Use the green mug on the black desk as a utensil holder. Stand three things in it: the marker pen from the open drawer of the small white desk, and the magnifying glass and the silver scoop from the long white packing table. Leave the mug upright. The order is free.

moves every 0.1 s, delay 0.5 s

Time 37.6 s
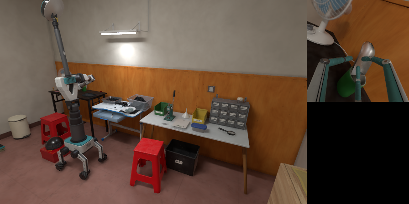C518 R177648950480518596596483523033t500473700i518510699m482511699e266603838

R513473460500486500500
R515468456500482500500
R513469459500482500500
R511473465500484500500
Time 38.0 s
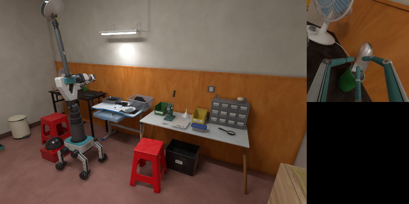C518 R178646944479518596596483524030t500479700i518511699m482511699e271601838

R507481475500489500500
R503489486
R501495494
hold
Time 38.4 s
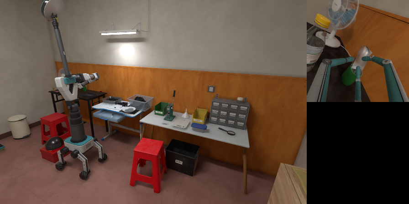C518 R181639931466518592591483537030t500479700i518511699m482511699e287595837

hold
R504486492493503506500t500494500i505503500m495502500
R508474484484506512500t500493500i506504500m494503500
R512456473473511519500i505503500
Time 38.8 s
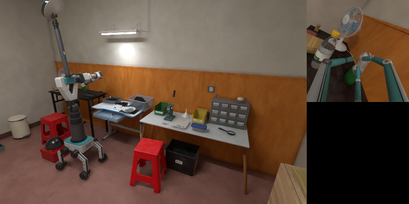C518 R182632921453518586585483550030t500479700i518511699m482511699e300590834

R515448465466514524500
R517449458461518527500
R519458454459520528500e513497495
R521475450459523527500
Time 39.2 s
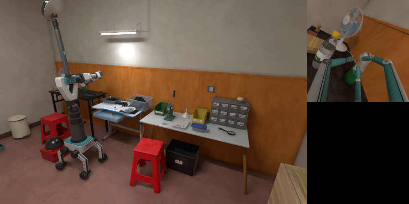C518 R183631920453519586585485550032t500478700i519511699m481512699e300590834

R522491448460526525500
R524509446461529523500
R525521445461532521500
R526529444463535520500
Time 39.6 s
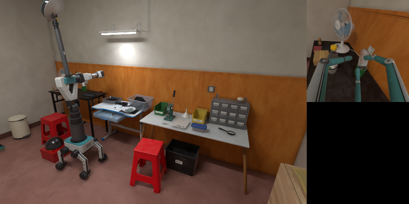C518 R188617910458537583590524535043t500472700i524514699m476514699e307586831

R525532443464538518500
R525533444465540515500
R525532444466542512500e502504500
R525532445468544510500
